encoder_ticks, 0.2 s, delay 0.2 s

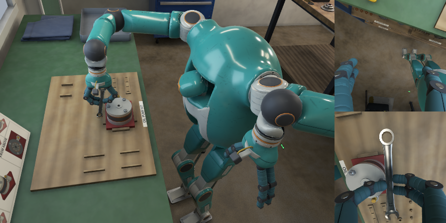R joints 86 53 -61 103 89 -98 87, 463 -145 124, 1 -2 -100, 94 -34 2, 8, tips 0 -14 129, 12 11 131, -12 11 130. L joints 95 129 -61 134 -57 96 -59, 233 399 265, 1 0 -100, 0 -100 0, 126, tips 0 75 145, 12 -74 147, -12 -74 147. Torso joints 471. Base. Camera 602 619 822, -36 -62 -69, -90 43 7
3032,2657,1356,3219,3055,934,3039,8,0,-14,129,12,11,131,-12,11,130,3128,3511,1356,3567,1397,3145,1381,126,0,75,145,12,-74,147,-12,-74,147,471,0,0,2048

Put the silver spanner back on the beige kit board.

2976,2761,1370,3136,3047,967,2820,0,0,-3,123,12,4,127,-12,3,126,3127,3509,1355,3567,1396,3144,1381,126,0,75,145,12,-74,147,-12,-74,147,471,0,0,2048
